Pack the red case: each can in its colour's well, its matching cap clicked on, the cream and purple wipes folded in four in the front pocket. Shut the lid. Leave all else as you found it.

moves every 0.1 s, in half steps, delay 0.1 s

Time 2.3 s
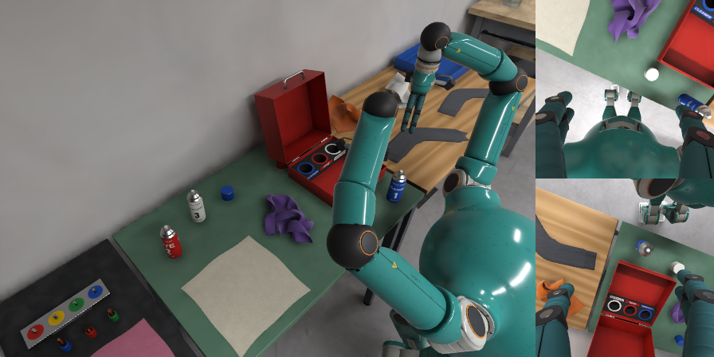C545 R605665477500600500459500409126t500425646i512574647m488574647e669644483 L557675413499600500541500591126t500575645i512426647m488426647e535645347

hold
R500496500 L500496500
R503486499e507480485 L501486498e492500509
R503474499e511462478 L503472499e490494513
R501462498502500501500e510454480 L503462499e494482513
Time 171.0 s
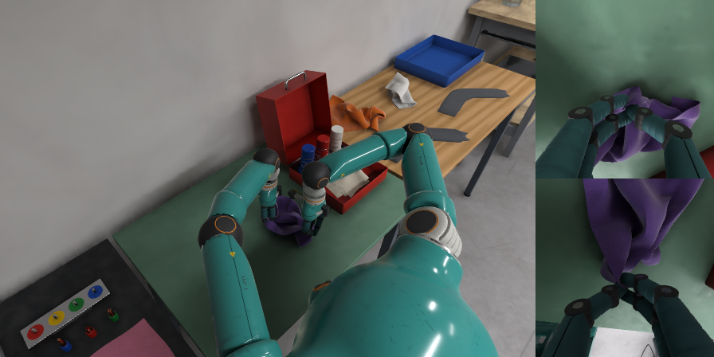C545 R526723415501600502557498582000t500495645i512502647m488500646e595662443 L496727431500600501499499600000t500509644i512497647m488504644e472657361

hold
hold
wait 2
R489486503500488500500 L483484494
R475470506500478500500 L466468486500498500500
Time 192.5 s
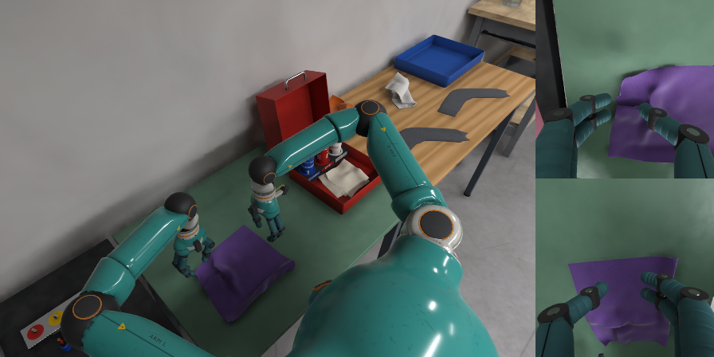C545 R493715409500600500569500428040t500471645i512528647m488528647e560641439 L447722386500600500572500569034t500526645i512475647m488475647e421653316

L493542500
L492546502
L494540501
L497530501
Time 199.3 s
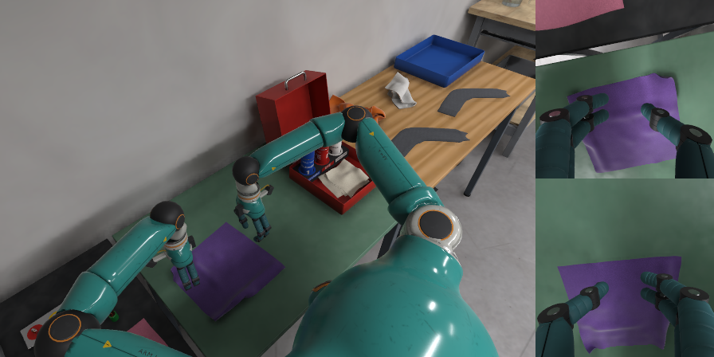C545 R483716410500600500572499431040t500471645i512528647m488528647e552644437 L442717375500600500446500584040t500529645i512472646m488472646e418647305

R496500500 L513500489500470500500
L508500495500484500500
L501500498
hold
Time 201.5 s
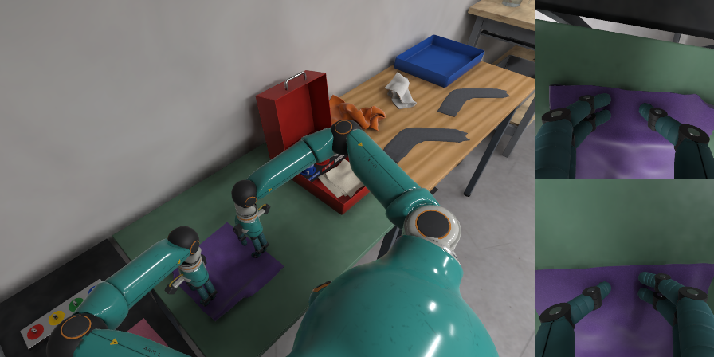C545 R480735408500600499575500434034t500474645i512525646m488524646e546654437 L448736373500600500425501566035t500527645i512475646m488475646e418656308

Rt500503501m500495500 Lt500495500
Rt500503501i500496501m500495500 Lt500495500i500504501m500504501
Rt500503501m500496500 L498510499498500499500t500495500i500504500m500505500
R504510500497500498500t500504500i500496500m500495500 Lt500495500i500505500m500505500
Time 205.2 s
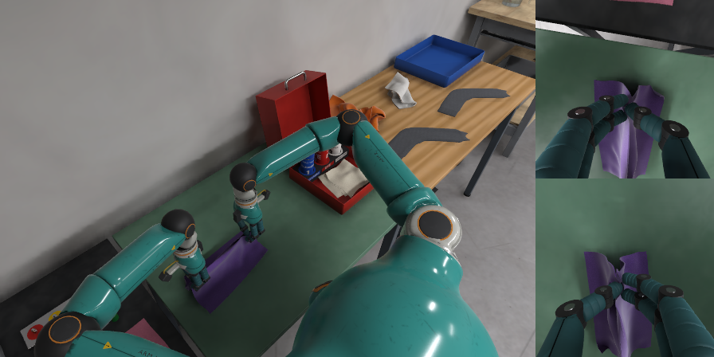C545 R481719409500600500575500434000t500489645i512504646m488502646e549646437 L448720373500600500425500566000t500509646i512496647m488497647e418648305

hold
hold
R509482494 L508484495500502500500
R517462484500502500500 L516464489
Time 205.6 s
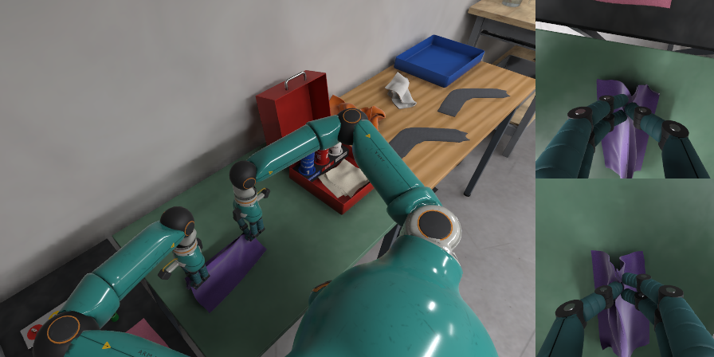C545 R481718408500600500575500434000t500489645i512504646m488502646e549645437 L448718372500600500425500566000t500509646i512496647m488497647e418647304

R527444475500504500500 L526446481500504500500
R537440466500506500500 L535438474500506500500e507460488
R548442459500506500500 L546442467
R556452450498504499500e532462498 L556456459498504499500
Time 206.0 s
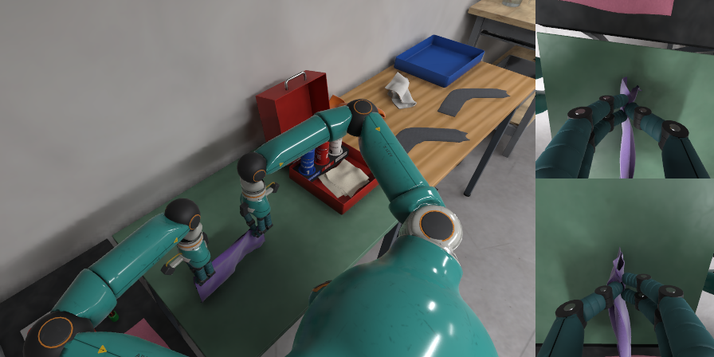C545 R488705402499600500573501432000t500489645i512504646m488502646e554639437 L454706368500600500427500569000t500509646i512496647m488497647e419641302

R562466444498504499500e529468499 L559468454498506499500t500484492
R565474444498506499500e530472497 L560474452500506500500e505486496
R562482449499506497500 L555482456498504499500e505480496
R550496460498504496500 L544496466497504498500
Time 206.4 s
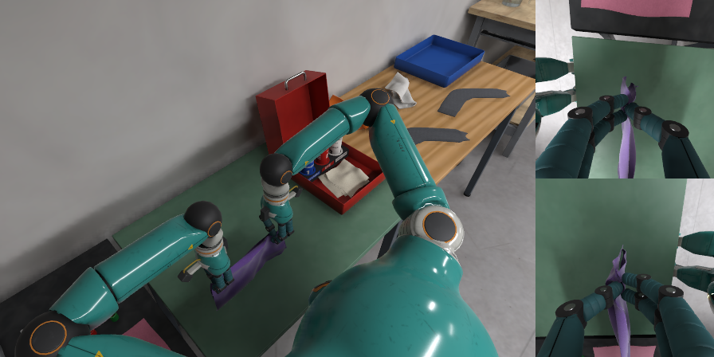C545 R502698391499600500570501429000t500489645i512504646m488502646e561631436 L467699358500600500430500571000t500509646i512496647m488497647e420635299

R510514495495502497500 L507512500496504495500
R475534529494502494500 L474534531494502494500
R456546548493500493500 L455546547493500493500
R451552552493500493500 L450550551493500493500
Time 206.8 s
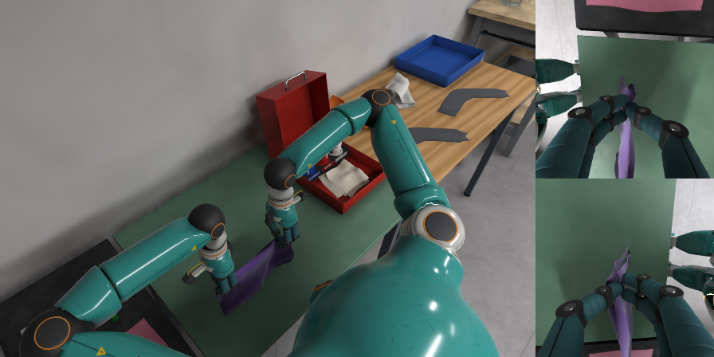C545 R503702391503600497569496428000t500489645i512504646m488502646e562632437 L467703359503600497431504573000t500509646i512496647m488497647e420636301

R450554554494500494500 L449552553494500494500
R451552557494500494500 L448552555494500494500
R447550559493500493500 L447550556493500493500
R446550561493500493500 L444548557493500493500
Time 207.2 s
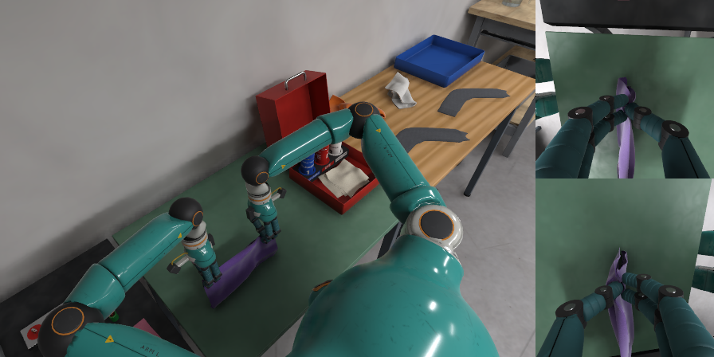C545 R491713403508599491568488428000t500489645i512504646m488502646e556642438 L456714371508599491432512572000t500509646i512496647m488497647e420645308

R448546557494500494500 L445546555493500493500e512530542
R450544554494500494500 L449542553494500494500
R453542553494500494500 L453540551496500495500
R456536548496500495500 L455536547496500495500
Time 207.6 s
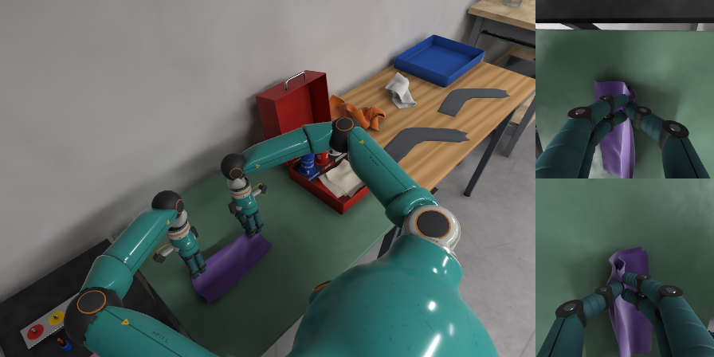C545 R480723416514598485567479429000t500489645i512504646m488502646e546652436 L444724383514598485433521571000t500509646i512496647m488497647e422653318

R464532539498500496500 L463532538496500495500
R472524530498500499500 L473524528
R485512517500500500500 L486512515500498500500
L495504504
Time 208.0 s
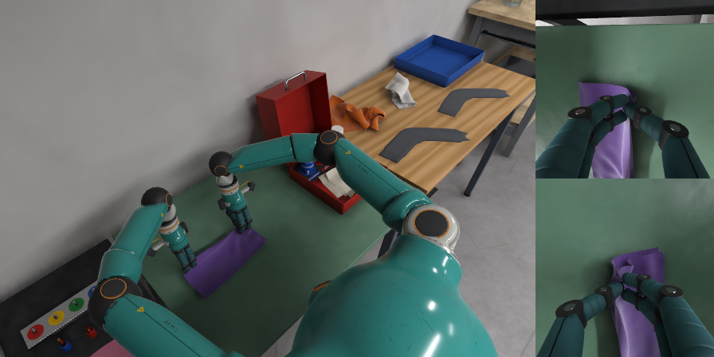C545 R472729423517597482567475430000t500489644i512504646m488502646e537659432 L437730391517597482433525570000t500509646i512496647m488497647e427660327

R500500500
hold
R501502503 L499500502i500510495m500513494
R496502507t500505497i500498498m500498497 L494500506t500492495i500502497m500504497
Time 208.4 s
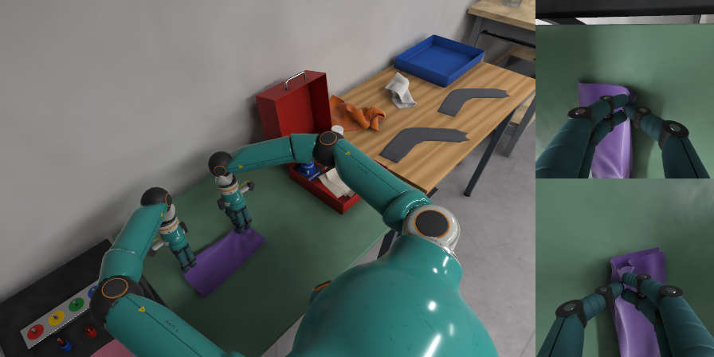C545 R472730423517597482567476430000t500489645i512504646m488502646e536659432 L437730391517597483433524570000t500509646i512496647m488497647e427660327

R493502512t500490500i500514500m500515500 L492500509t500508499i500487500m500488500
R489502514t500480501i500523500m500521500 L491502511t500519500i500482500m500479500
R489504514t500479502m500527501 L488500512t500522501i500478501m500479500
R490500513502500501500t500487501i500517501 L488498512t500515500m500483500
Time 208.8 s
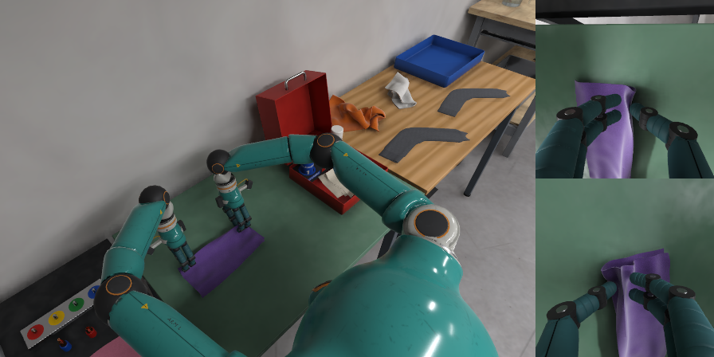C545 R470730426517597482567476430024t500477645i512519646m488516646e535660431 L435730393517597482433524570018t500520645i512484646m488484647e428661329

R490494513m500511500 L491494511502500501500t500506500m500491500
R488480512505500503500m500504500 L491480511504502505500t500501500
R489468510507498507500 L491466511507500507500
R493468507505490508500 L493462507506500506500
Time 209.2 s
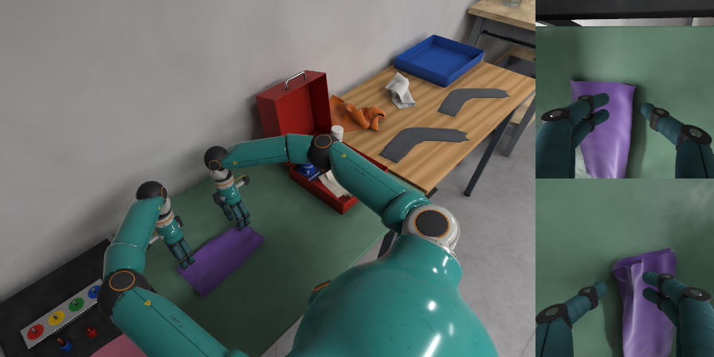C545 R468727429515598485567479429046t500468646i512531647m488531646e533660429 L433727396515598484433521571040t500530646i512472647m488472647e429660331

R498476503501478506500 L496466500502500504500
R497474498500462507500 L495460485502500504500
R494470491499452509500 L492452467504500505500
R492474479499444509500 L489456446507500504500
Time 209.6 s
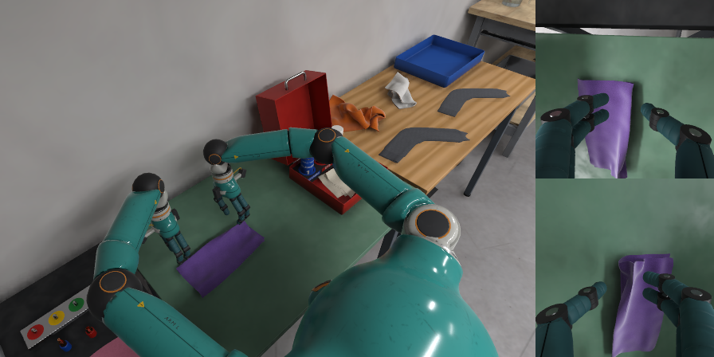C545 R467721429512599489582484445046t500468646i512531647m488531646e535656430 L431718394511599487432517571040t500529646i512472647m488472647e428655328

R491482469499440509500e501482498 L487466429507500504500
R489488460501440510500 L487474422504500505500
R489492456502440508500 L489474423504500505500
R489494453500440507500 L488474424504500505500e481472416
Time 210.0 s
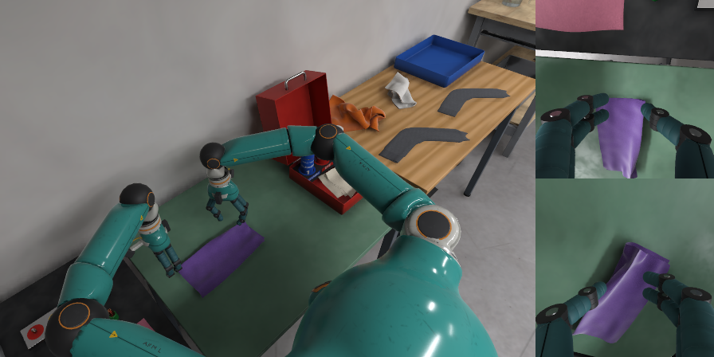C545 R465717422509599494599490487046t500468646i512531647m488531646e535652430 L428711379507599492432510572040t500529646i512472647m488472647e420648310

R488498450500440507500 L489476423504500505500
R488498450502440508500 L489476423505500503500
R488498450502442508500 L488476424505500503500
R489496453500442507500 L488476427504500505500
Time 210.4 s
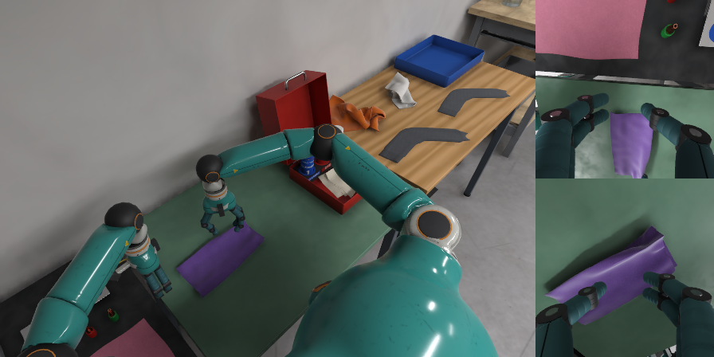C545 R462717411505600499594496533046t500468646i512531647m488531646e533651429 L426705362503600497431504572040t500529646i512472647m488472647e417643291

R490498459500446507500 L489478430502500504500
R493498465501456506500 L491482445501500503500
R493500472500468504500 L494488461502500501500
R495500485499484502500 L496494479502500501500
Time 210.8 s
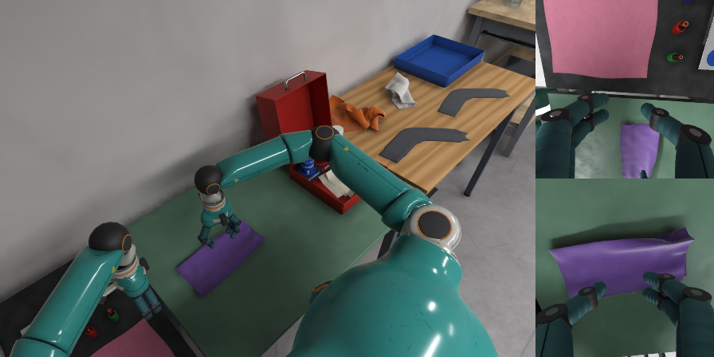C545 R461716402501600501576499565046t500468646i512531647m488531646e531651427 L424701348500600500431501572040t500529646i512472647m488472647e417640274

hold
R499500502500500500500
R501500503
R501504503
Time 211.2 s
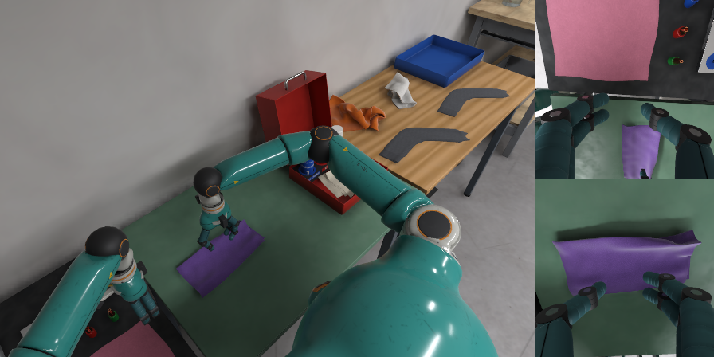C545 R460716402500600500572500569046t500468646i512531647m488531646e531651427 L423701346500600500431500572040t500529646i512472647m488472647e418640271

R500520504500500500500
R498540508500498500500
R496560514501496498500
R496570518
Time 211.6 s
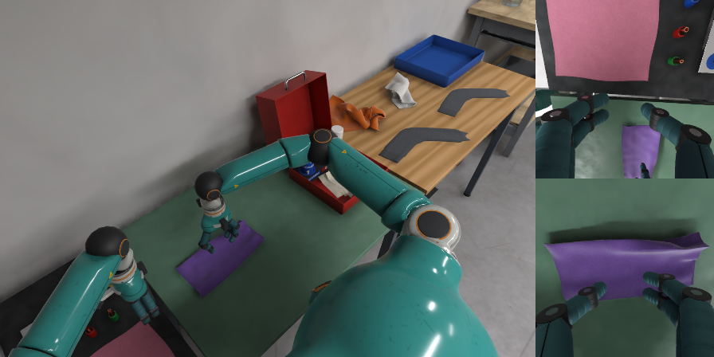C545 R460722403500600500572499570046t500468646i512531647m488531646e531654427 L423701346500600500431500572040t500529646i512472647m488472647e418640271

R497560512500498500500
R498544508502498501500
R498534503
R499528502
